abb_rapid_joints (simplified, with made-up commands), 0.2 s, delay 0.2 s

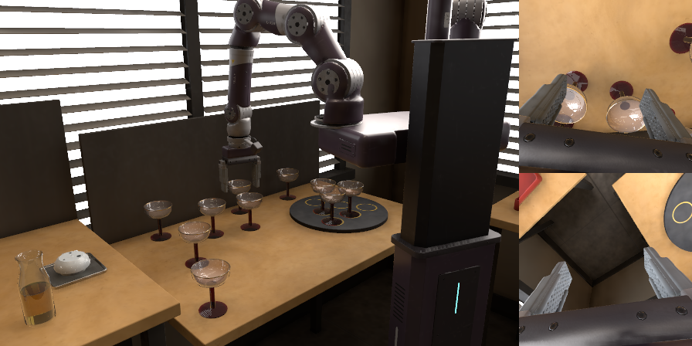R joints 40 7 22 110 0 40 -34, 313 -401 377, 0 -1 -100, 9 100 -1, 94. L joints 36 33 33 108 -6 7 -24, 307 375 185, -1 1 -100, -11 99 1, 94. Torso joints 844. Base. Camera -914 741 597, 91 -32 -28, -34 -94 -2
T_ROB_R: MoveAbsJ [40.0,7.1,22.4,110.4,-0.5,39.9,-34.3], v10, fine, tool0;
T_ROB_R: g_MoveTo 94.0;
T_ROB_L: MoveAbsJ [36.5,32.6,33.3,107.6,-5.9,6.8,-24.3], v10, fine, tool0;
T_ROB_L: g_MoveTo 94.0;
Set_torso [843.6];
Set_base [0.0,0.0,0.0];

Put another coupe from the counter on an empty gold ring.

T_ROB_R: MoveAbsJ [40.1,7.0,22.4,110.5,-0.4,39.9,-34.4], v10, fine, tool0;
T_ROB_L: MoveAbsJ [23.2,40.3,32.7,100.7,-0.6,6.2,-21.2], v300, fine, tool0;
Set_base [-0.1,-0.1,0.0];
